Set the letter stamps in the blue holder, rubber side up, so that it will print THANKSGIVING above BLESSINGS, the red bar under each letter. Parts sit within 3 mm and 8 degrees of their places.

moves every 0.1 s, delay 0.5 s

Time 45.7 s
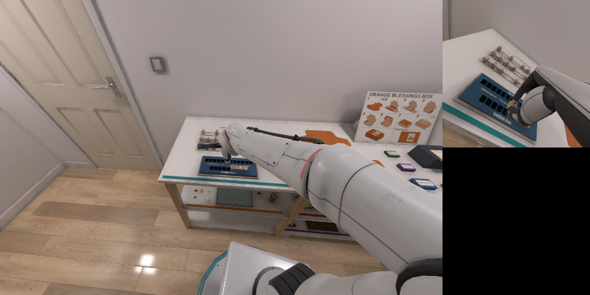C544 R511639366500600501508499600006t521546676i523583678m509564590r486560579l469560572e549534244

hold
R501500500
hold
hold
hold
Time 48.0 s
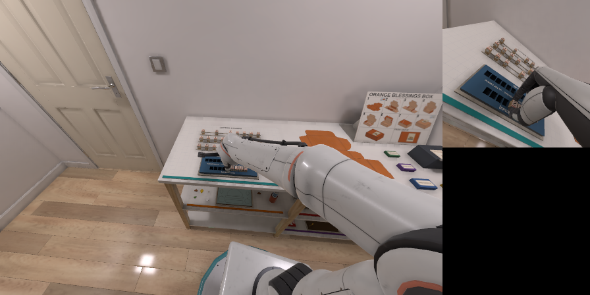C544 R511649364501600499510501599006t521545676i523583678m509564590r486560579l469560572e547534249

R501497499t500501500i500499500
R501491500t500496499i499504499
R500484501t500491500i499512499m500497505r500500504l501498505
R497482507t500490500i499513500m500497507r500498505l500498504
R493485515t500495500m500499509r500497510l501497508
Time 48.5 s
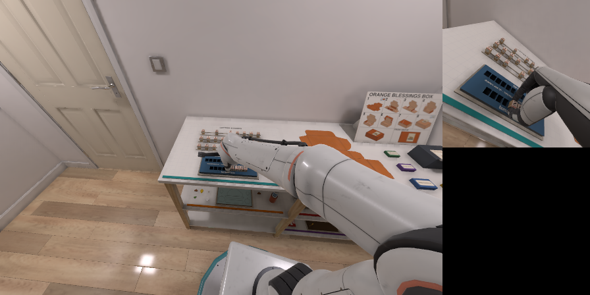C544 R511649364501600499510501599009t521543677i523584679m509564590r486560579l469560572e547534249

R488492525t501500500m500500506r500499506l500499505
R484497533t500501500r500500505l500500504
R482500538501499501500m499500503r500500503l500500502
R481500540m499500503r500500503l501500502
R481499540m500500503r500500503l501500502
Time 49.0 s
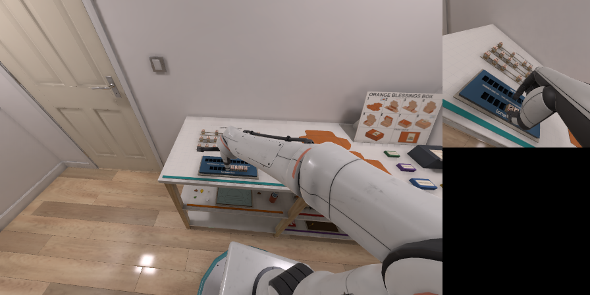C544 R510643366501600500510500599021t521535677i522595678m509561594r486559583l469558576e548534247

R480499540m500500503r500499502l501500502
R481499540m500501503l500499501
R481499540l500499501
R480499540
R481499539502499501500
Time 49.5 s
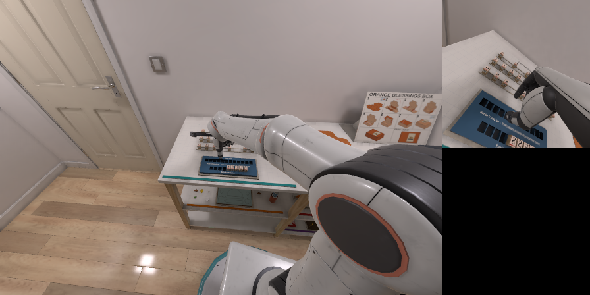C544 R500642386501600499509501600023t521535676i522598679m509561602r486558592l469556583e541536264

R481498538
R483499535
R486501527
R491503518
R496501508
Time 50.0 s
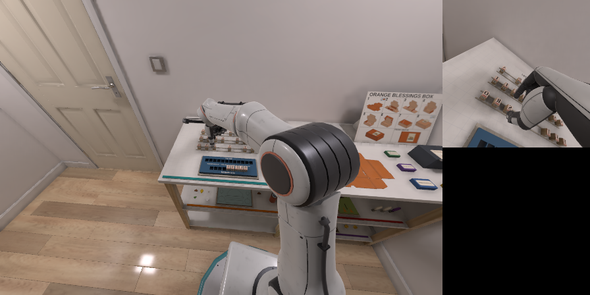C544 R489642408501600499509501600024t521535676i522598679m509561605r486557594l469555584e532544284

R499500502
hold
hold
R501505499t500505500i500493499
R501512498
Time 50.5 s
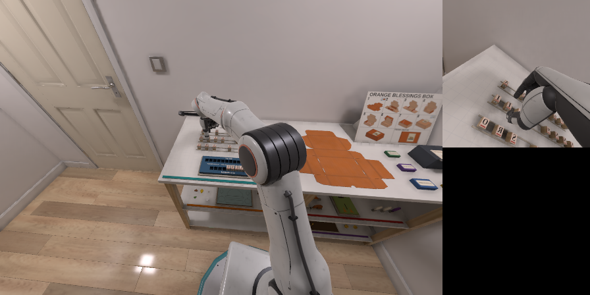C544 R482643423501600499508501600024t521535676i522598679m509561605r486557594l470555584e526554297

R501515498t500504500i500494500
R501512499t500504500i500496500
R501509499i500496500
R501505499t500504500i500495500
R501501499t500504500i500495500
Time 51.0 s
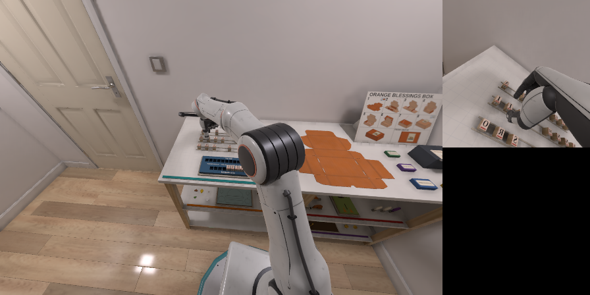C544 R482644423500600500508500600022t521536676i522597678m509561605r486557594l470555584e525554298

Rt500504500i500495500
Rt500504500i501495500
R500498499t500501500i500499500
R500493499t500504499i500495498m500500499r500500499l501500499
R500486499t501508498i501492497m500500495r500500496l501501496
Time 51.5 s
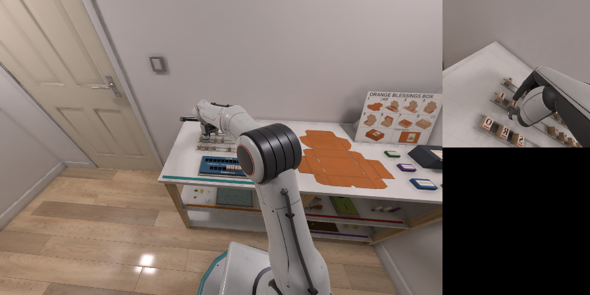C544 R482650423500600500508500600010t521543677i522587678m509562605r486557594l470555584e525555299

R501480498t501510497i502491497
R502478495m500500495r500500496l501501496
R506480487t500510497i501491497m500500496r500500496l501501497
R510483477i501490497m500500496r500500496l501501497
R514490466m500500496r500501496l500501497
